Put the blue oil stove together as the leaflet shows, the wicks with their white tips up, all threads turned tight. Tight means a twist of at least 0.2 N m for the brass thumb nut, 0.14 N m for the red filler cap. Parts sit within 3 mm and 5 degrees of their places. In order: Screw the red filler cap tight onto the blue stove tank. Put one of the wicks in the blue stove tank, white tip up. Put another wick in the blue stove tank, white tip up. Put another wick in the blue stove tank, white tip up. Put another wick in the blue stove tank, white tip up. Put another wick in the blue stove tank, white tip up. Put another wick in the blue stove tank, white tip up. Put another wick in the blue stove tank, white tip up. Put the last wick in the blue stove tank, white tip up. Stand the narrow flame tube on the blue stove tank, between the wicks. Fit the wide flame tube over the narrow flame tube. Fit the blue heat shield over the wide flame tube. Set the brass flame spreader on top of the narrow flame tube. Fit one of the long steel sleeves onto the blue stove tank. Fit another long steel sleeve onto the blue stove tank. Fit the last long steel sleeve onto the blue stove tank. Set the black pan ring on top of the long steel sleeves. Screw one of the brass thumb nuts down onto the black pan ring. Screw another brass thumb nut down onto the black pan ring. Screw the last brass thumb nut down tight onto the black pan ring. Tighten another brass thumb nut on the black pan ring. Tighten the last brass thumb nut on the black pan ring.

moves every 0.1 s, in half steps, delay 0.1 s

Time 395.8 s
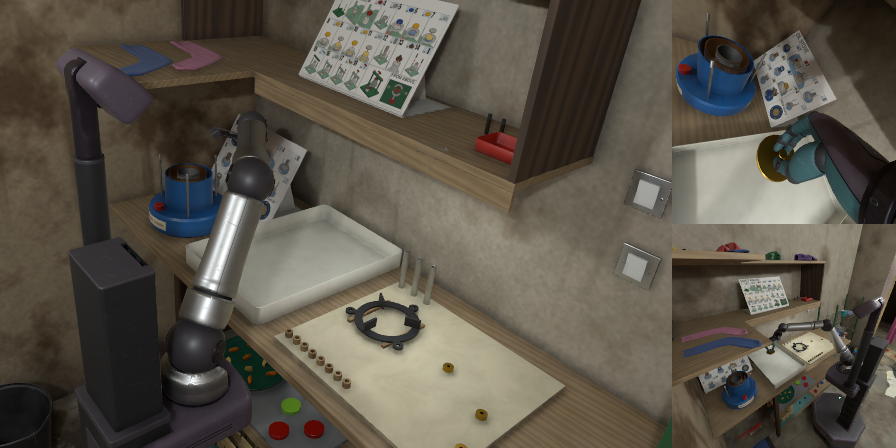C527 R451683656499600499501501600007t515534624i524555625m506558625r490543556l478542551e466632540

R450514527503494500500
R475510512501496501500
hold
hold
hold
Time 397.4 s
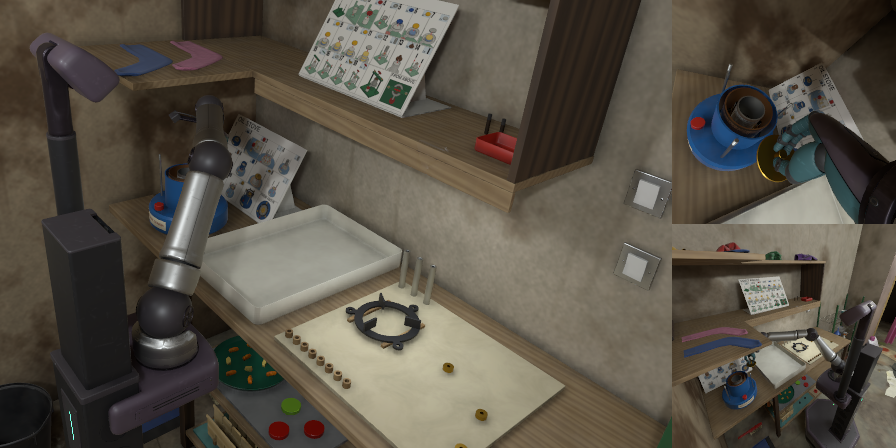C527 R416685690500600500495500600007t515534624i524555625m506558625r490543556l478542551e437637576

B500555501
B500547500
B500538500
B500528500
B500516500
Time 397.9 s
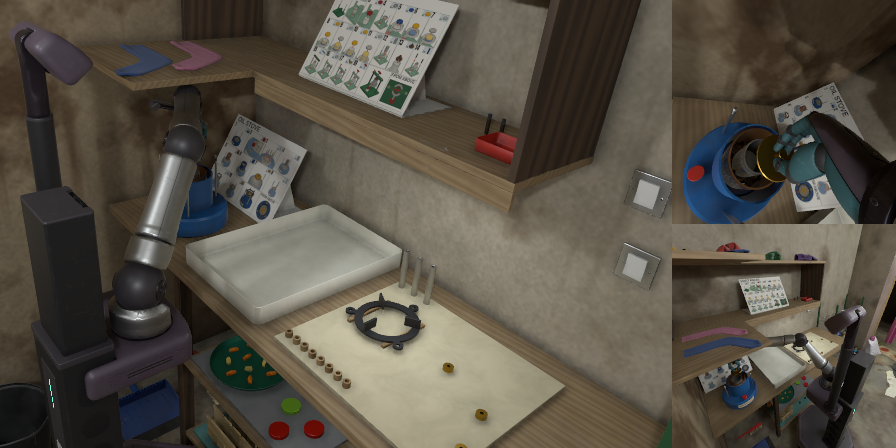C527 R397685711500600500495500600007t515534624i524555625m506558625r490543556l478542551e419637596

hold
hold
hold
hold
hold
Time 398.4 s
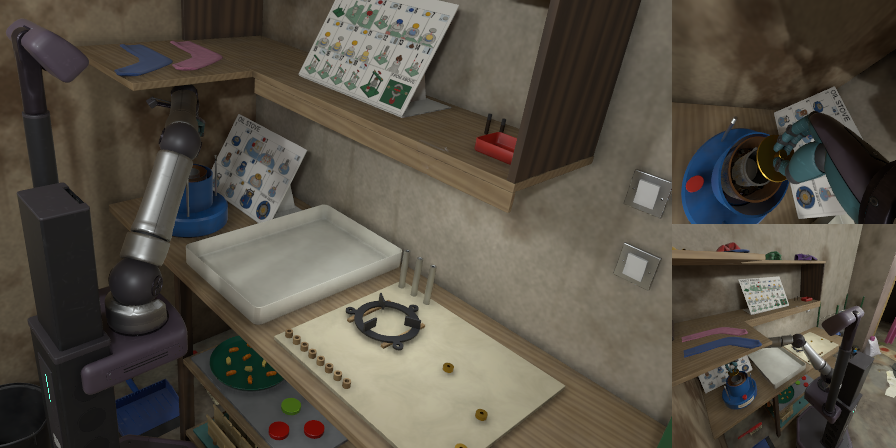C527 R395685714499600500495500600007t515534624i524555625m506558625r490543556l478542551e417637599

hold
hold
R501514493
R504530490
R505544489
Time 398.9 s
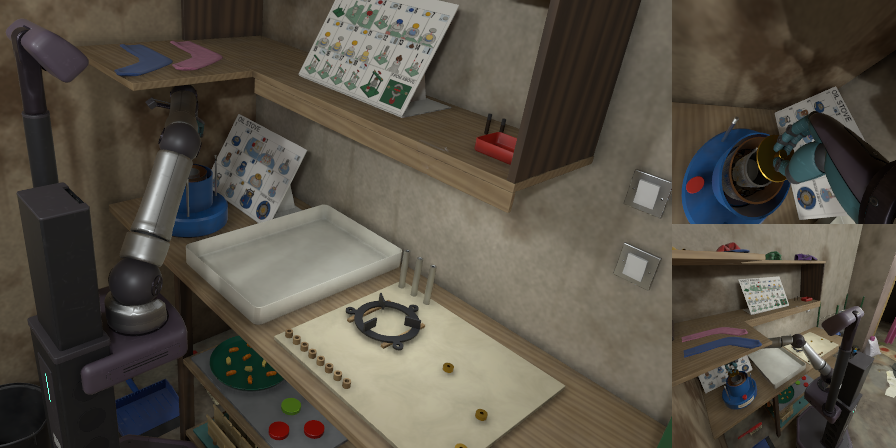C527 R395686714500600500495500600007t515534624i524555625m506558625r490543556l478542551e417637599

R505546489
R504544490
R503538491
R503524494
hold
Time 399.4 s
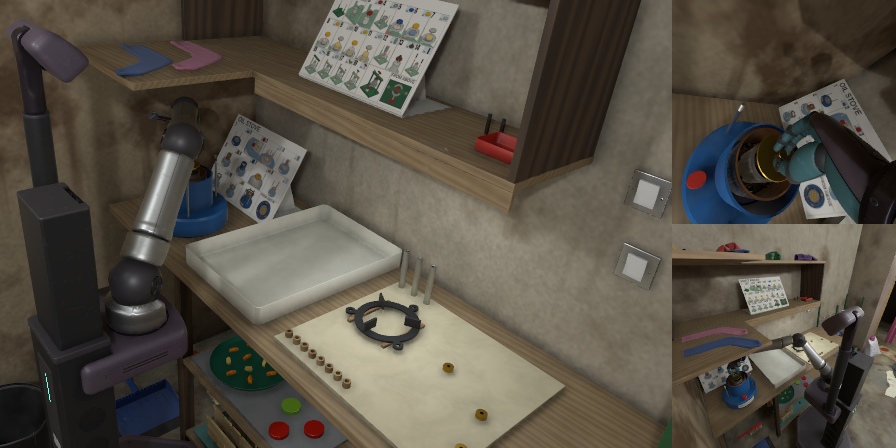C527 R396696712500600500495500600007t515534624i524555625m506558625r490543556l478542551e418636598

hold
R500498497
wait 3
R498502496
R498504496
R498508496
R500508497
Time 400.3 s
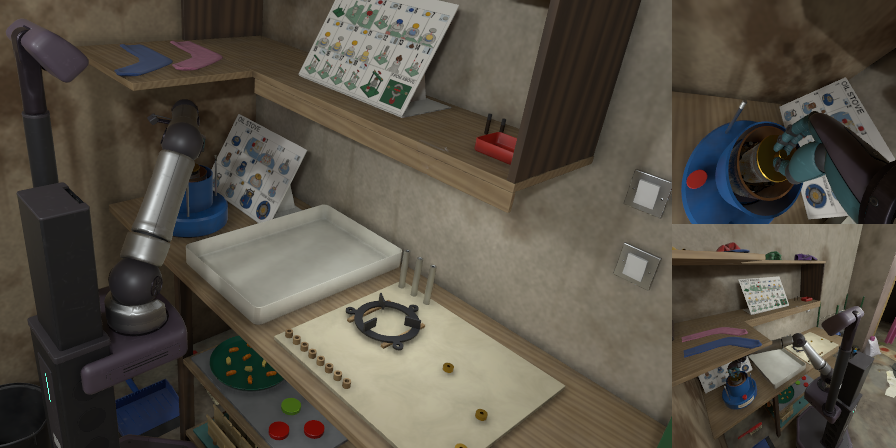C527 R396697712500600500495500600007t515534624i524555625m506558625r490543556l478542551e418636598

R500510497
R500510497
R500510497
R500510497
R500508497
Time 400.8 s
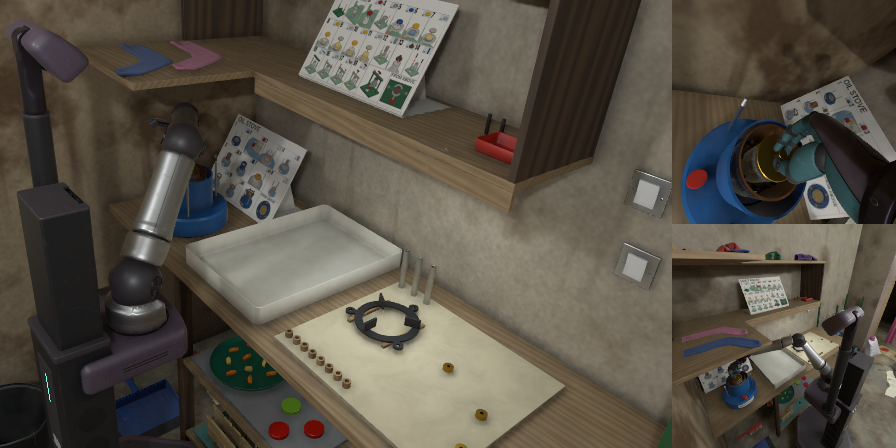C527 R396700712500600500495500600007t515534624i524555625m506558625r490543556l478542551e418636598

R500506497
hold
hold
Rt501512496i498495498m499494498
Rt500504499i499498499m500498499
Rt500499500i500501500m500501500
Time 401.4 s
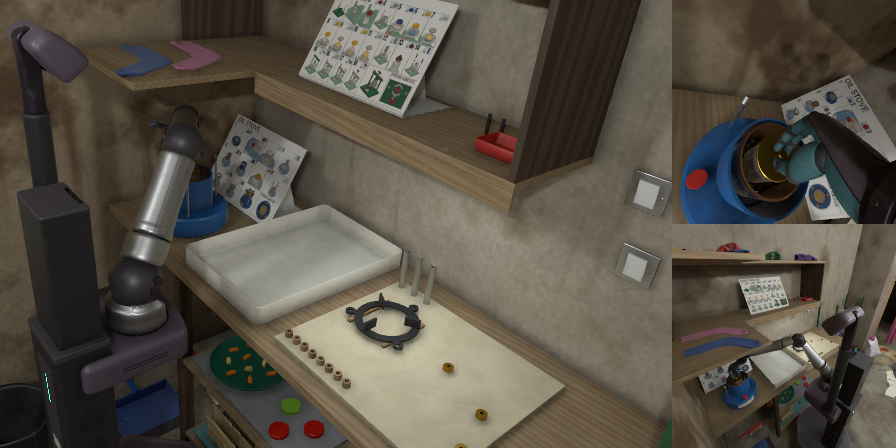C527 R396701712500600500495500600007t515534624i524555625m506558625r490543556l478542551e418637599

Rt500497500i501503500m501503500
Rt500495500i500505500m500505500
Rt500490500i501513500m500510500r500498504l500498504
Rt500489500i501514500m500510500r500499504l500499503
Rt500490500i499512500m500509500r500498507l501498506
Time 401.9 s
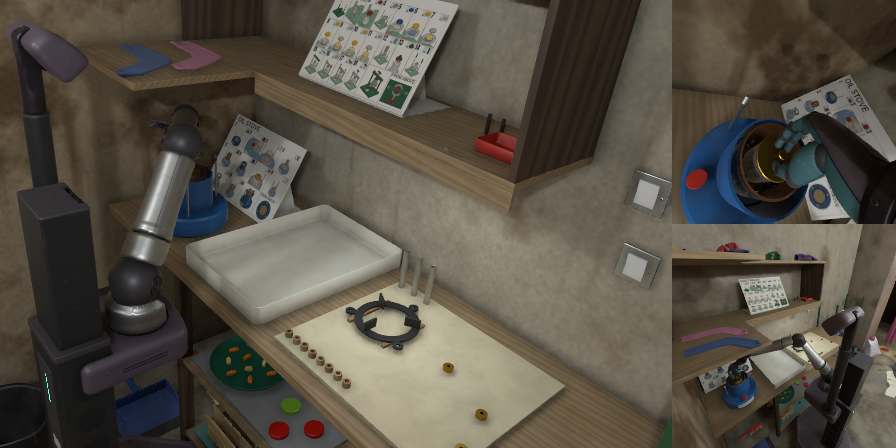C527 R396701712500600500495500600023t515527624i524564625m506566625r490542558l478541553e418637599

R500496497t500493500i499507500l501499503
R500478497t500499501i499502501m500501501r500499506l501499505
R499456499503500500500t501508500i500498500m500498500r500500503
R486442509508500500500t501516498i499493500m500493499r500501499l500500499
R472446521514500500500t501519496i499491499m500492498r500500497l501500497
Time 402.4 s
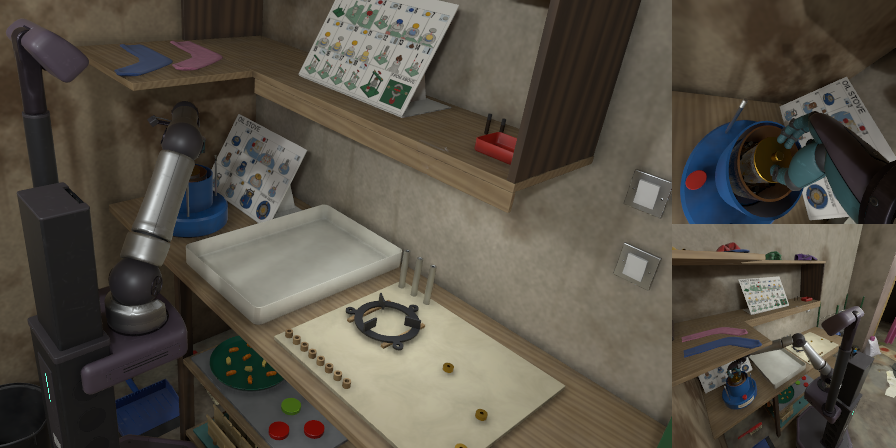C527 R396697713500600501495499600031t515525624i524571625m506570625r490540566l479539559e418636598

R448462544524502501500t500499500i500501500m500500501r500500501l500500501
R431482562533502500500t499491502i501502500r500500502l500500502
R428506565534502502500i501502501m500503501r500500502l500500502
R439524553528500502500l500500501
R463538531518500501500
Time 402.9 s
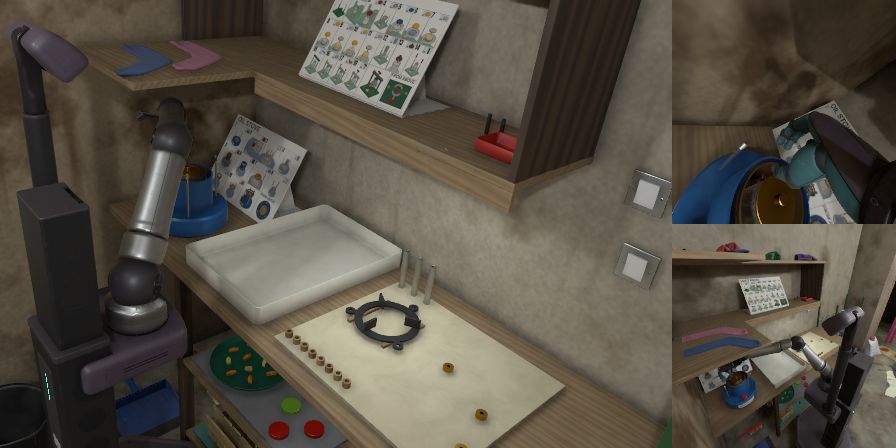C527 R384692724499598519496481598027t515526624i524569625m506568625r490540566l478539559e411637601

R482542513511500500500
R494530503
R499514499
R500502497
hold
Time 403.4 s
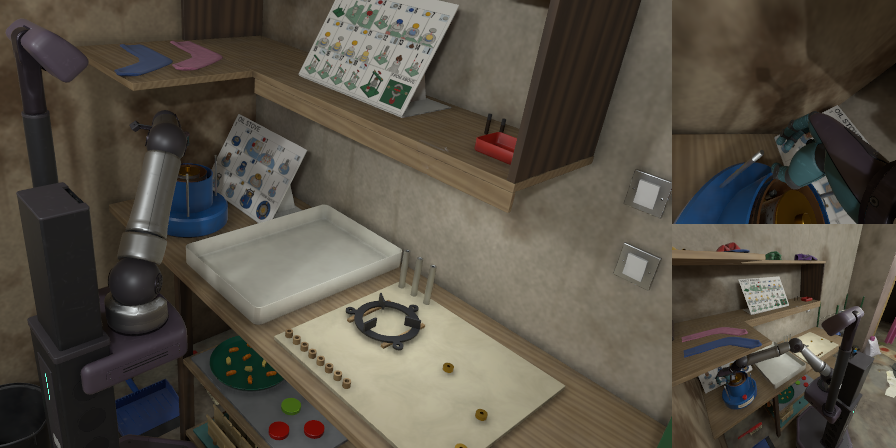C527 R381699728499597525496475597028t515526624i524568626m506568625r490540566l478539559e407639603

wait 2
R500500497
R500504497
R500508497
R500510497
R500510497
R500510497
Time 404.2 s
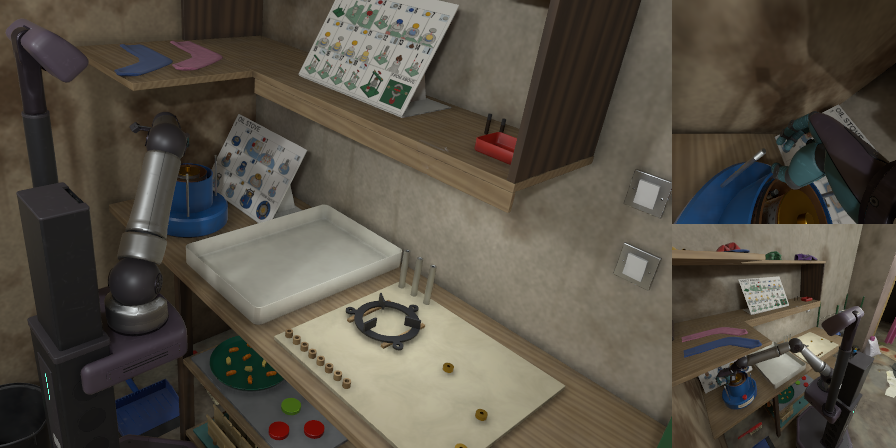C527 R380700728499597526496474597028t515526624i524568626m506568625r490540566l478539559e407639604

R500508497
R500508497
R500508497
hold
R500498497t501498501
hold
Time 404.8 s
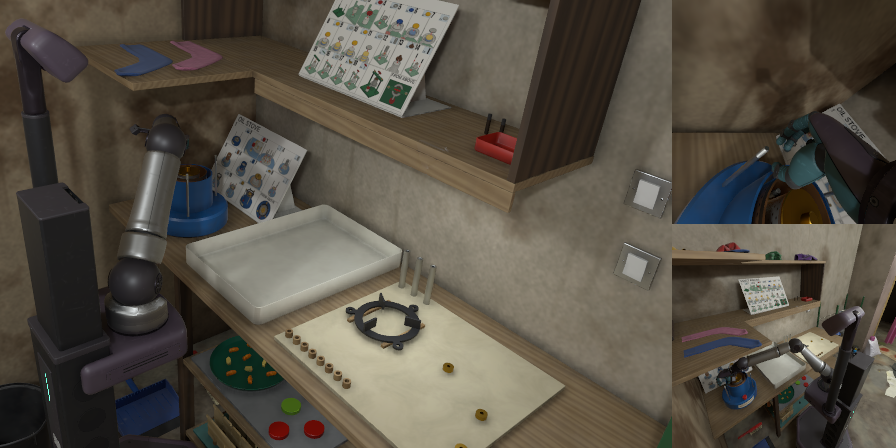C527 R380702728499597526496474597026t515527624i524568626m506568625r490540566l478539559e407640604

Rt501497501
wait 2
Rt500497501
R500490497t500490500i500506500m500506500
R501466496t500488500
R507444493501502499500t500488500
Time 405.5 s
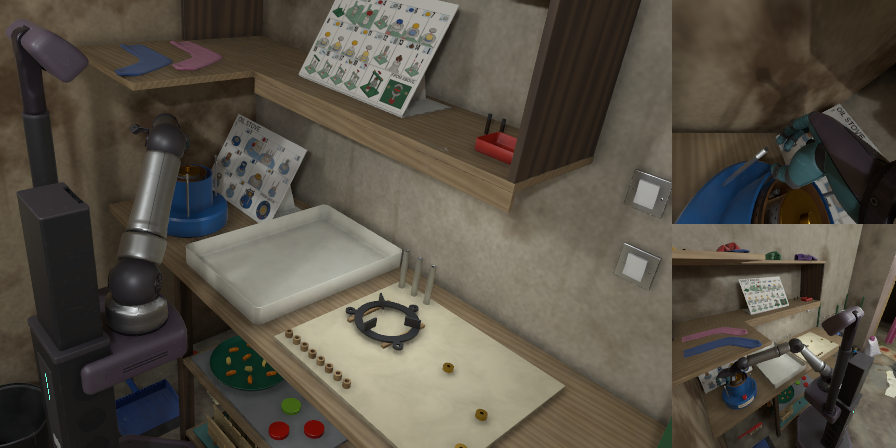C527 R380701728499597525496475597035t515522625i524571626m506571625r490540566l478539559e407640604

R524428484501502496500t500498500
R546428472498504493500t500503500
R576438457497504489500
R599450444495504487500
R614464437497504486500t500501500
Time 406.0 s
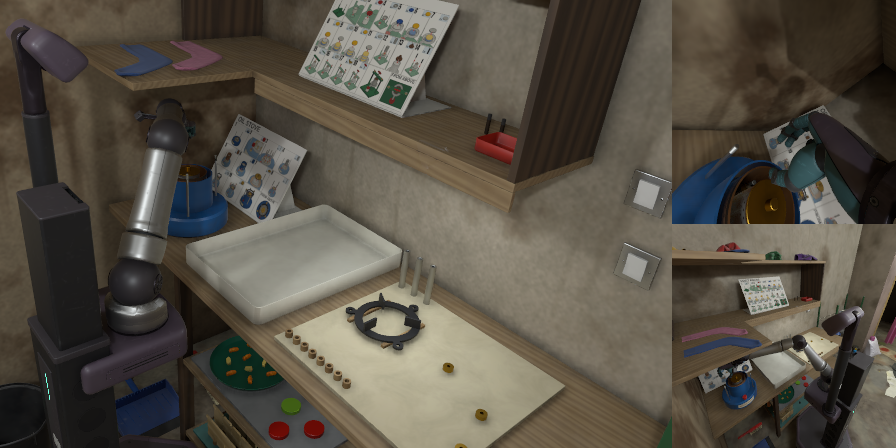C527 R390688723504597525497475597041t515518625i524574626m506574625r490540566l478539559e410635598

R620476434495504485500
R621484432495506482500
R622490431494506480500
R622494431494506480500
R624498432494506480500
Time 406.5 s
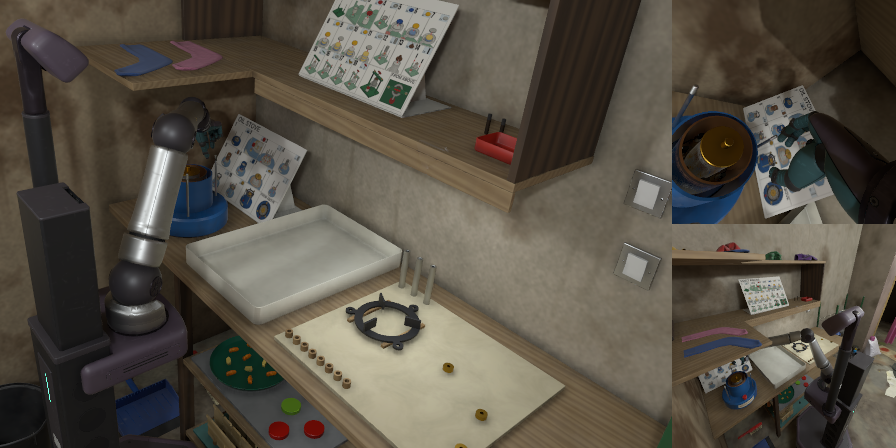C527 R416684709517596521498479598040t515519625i524574626m506574625r490540566l478539559e417626585

R622500434494506480500
R621502432495506479500
R621504432494506478500
R621506432494508478500
R621508432494508478500
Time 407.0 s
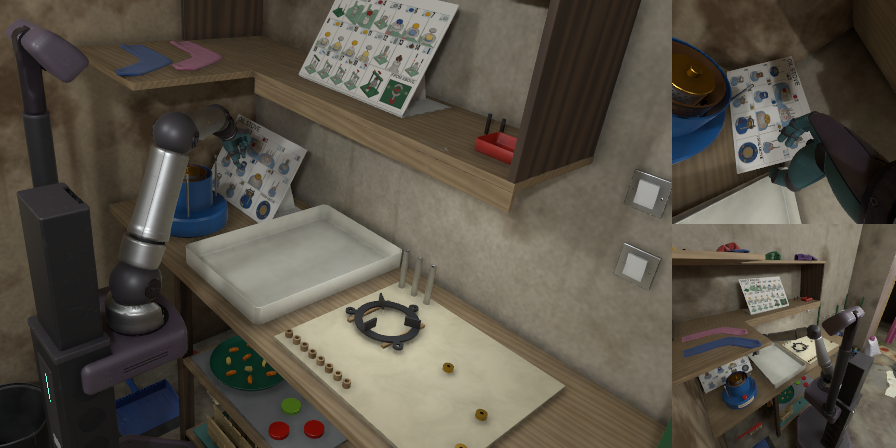C527 R443684695533593516499483599040t515519625i524574626m506574625r490540566l478539559e420622574

R621512432494508478500
R621512432492508476500
R621512432492508476500
R622512434492506476500
R621514432494506478500
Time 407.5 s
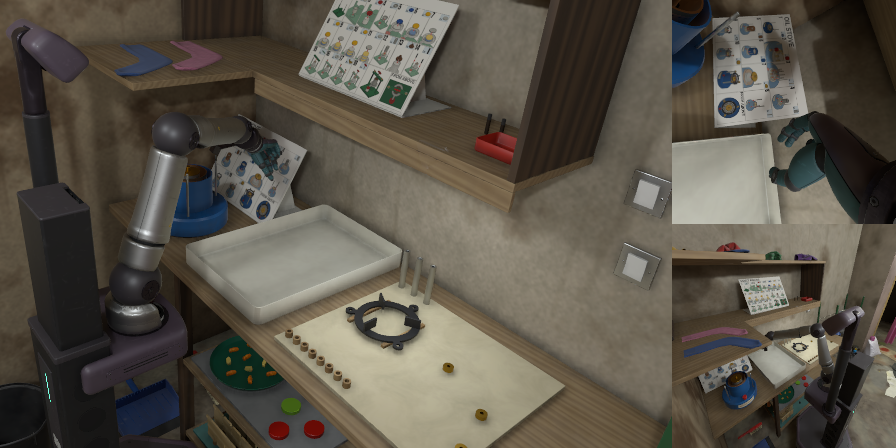C527 R469687681549587509503488599040t515519625i524574626m506574625r490540566l478539559e422620567

R621514432494506478500e519500485
R621516432494508478500e520502491
R620518434494508478500e520504497
R621520435494508478500e517506502
R621520432494506478500e519508506
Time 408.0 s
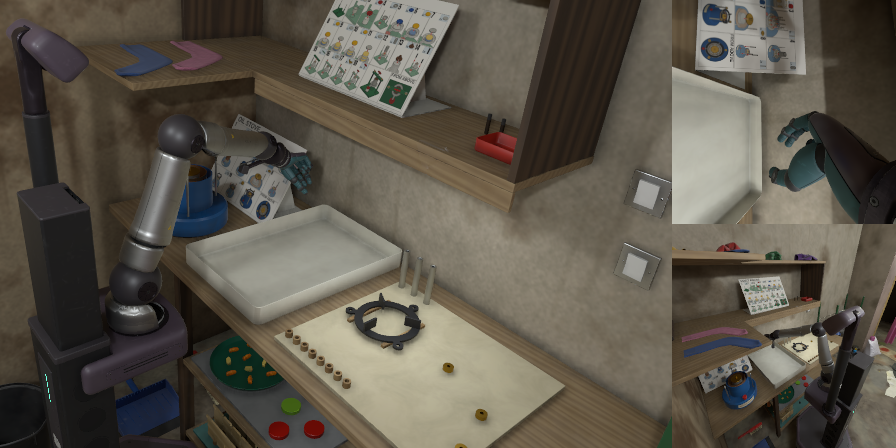C527 R496690667563578502506493600040t515519625i524574626m506574625r490540566l478539559e425620564

R621520432494506478500e520510511
R621522432494506478500e523512516
R621522435494506478500e526516522
R622522434495508479500e526518527
R622524434495506479500
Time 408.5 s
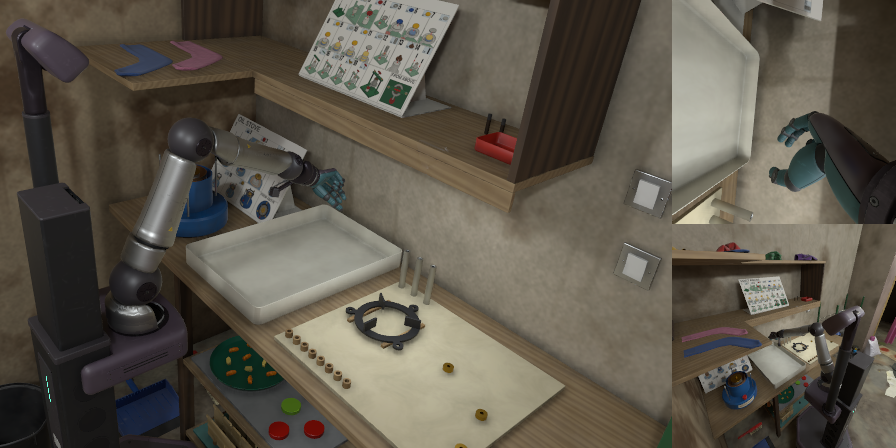C527 R523695653574567495510496599040t515519625i524574626m506574625r490540566l478539559e430622567

R621526432495506479500
R620528434494506480500
R618528435495506482500
R618532435497504483500
R618536435497504483500
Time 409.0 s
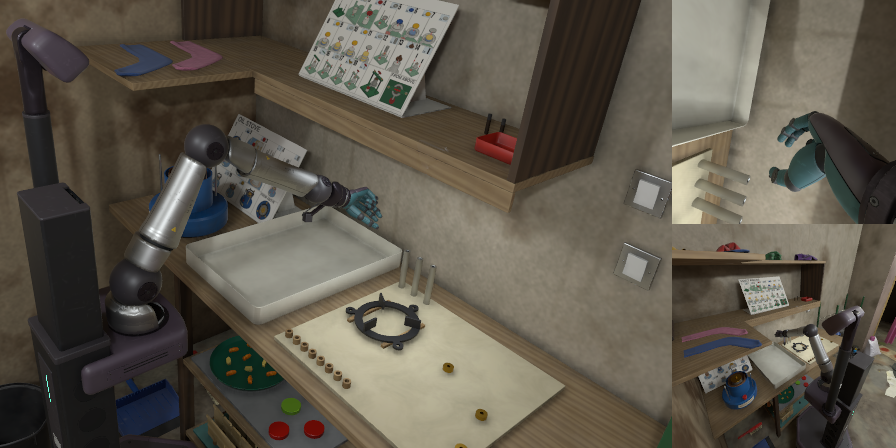C527 R549700639582555489514498599040t515519625i524574626m506574625r490540566l478539559e437628575

R608540440497504486500
R585542453497504489500
R557538468497502492500
R531524482
hold
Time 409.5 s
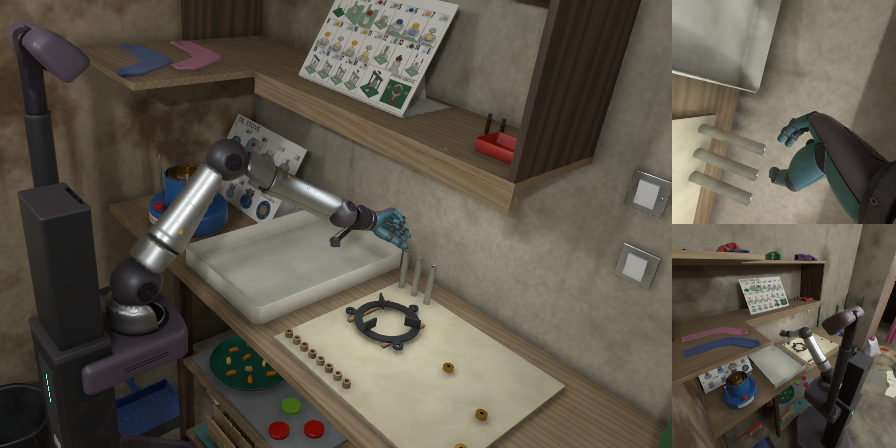C527 R569709629587548486516500599040t515519625i524574626m506574625r490540566l478539559e447638583

hold
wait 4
R497500500
hold
hold
R499500499
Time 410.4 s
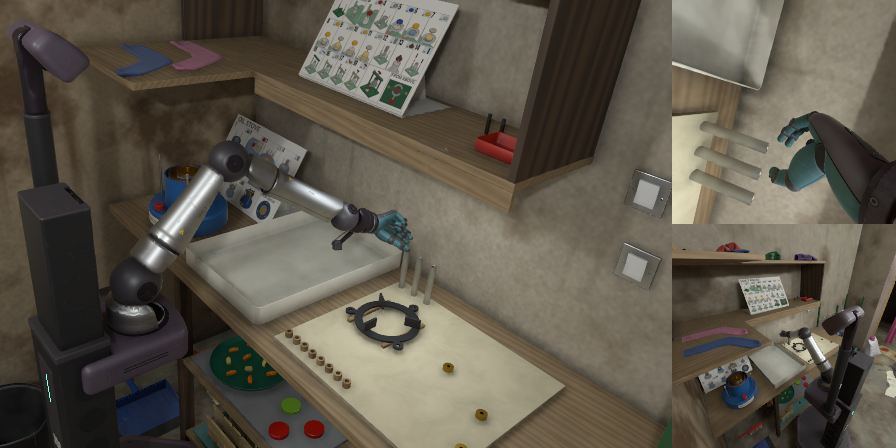C527 R570710629587547486516500599040t515519625i524574626m506574625r490540566l478539559e448640584

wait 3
Ri500501500
Rt500495501i499508501m499493497
Rt500484501i496518501m499478483
Rt500475500i495522500m499471462
Rt500475498i494522497m500481461
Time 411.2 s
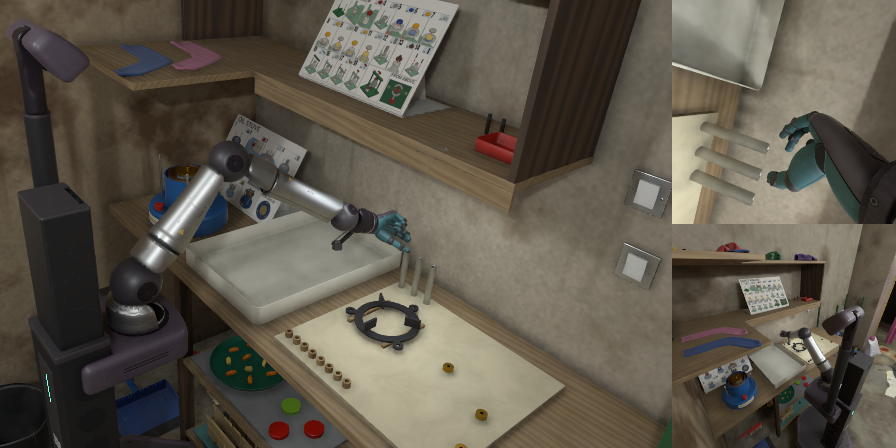C527 R569710629587547486516500599049t515508626i521588627m506557613r490540566l478539559e448640584

Ri495514497m501493471
hold
Rm501499494
hold
hold
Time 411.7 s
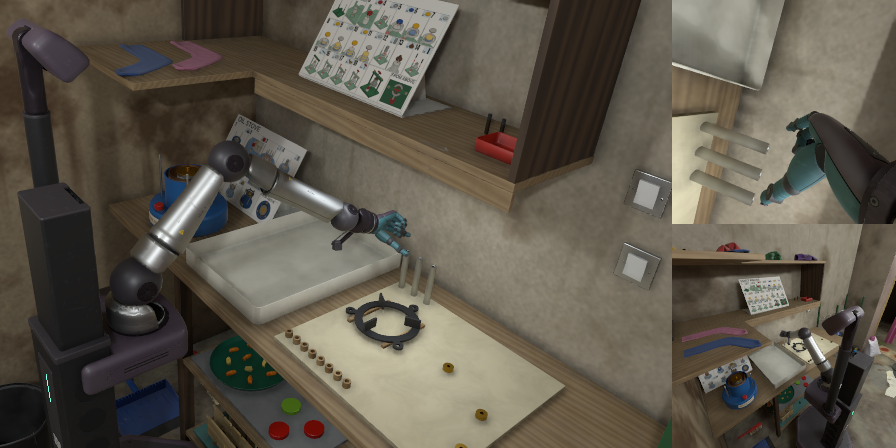C527 R569710629587547486516500599071t515488623i516605624m506544575r490540566l478539559e448640584

hold
R499502499t500513501i500493501
R500506500t500518501i500488501
R501510501t500516501i500488500
R501510501t500514500i500493499
R501508501t500513500i500491499
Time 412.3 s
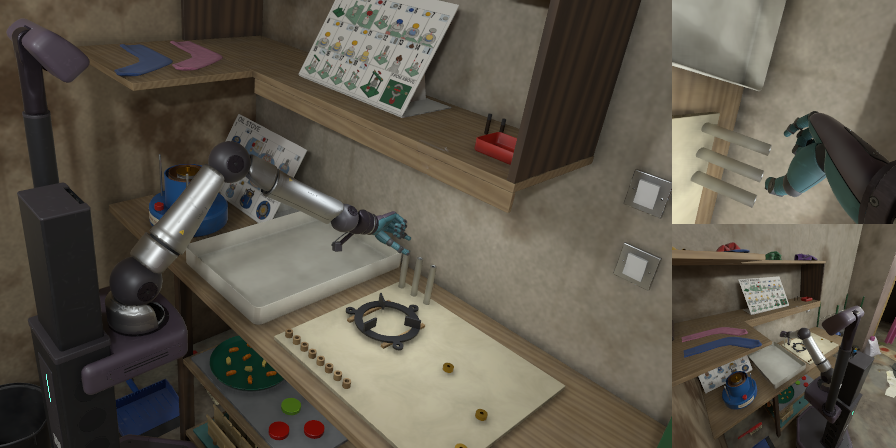C527 R570711629587547486516500599046t515506624i516590626m507543575r490540566l478539559e449641585

R501508499t500512500i500488500
R501508499t500510500i500488500
R500510497t500498500i500492500
R499510499t500502500m500500499
R499510499i500496500
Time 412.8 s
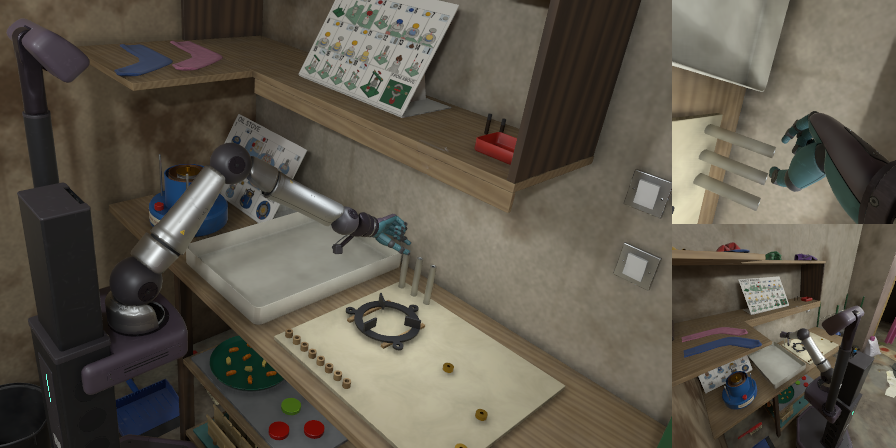C527 R570713629587547486516500599027t515518624i516576625m507543575r490540566l478539559e449642586

R499510499i500496500
R499510499i500498500
R499510499t500508499i500492499m500500499r500500499l501500499
R499510499t500502500i500497500m499500500r500500501l501500500
R500510497t500508499i500492499m500500498r500500499l500500499
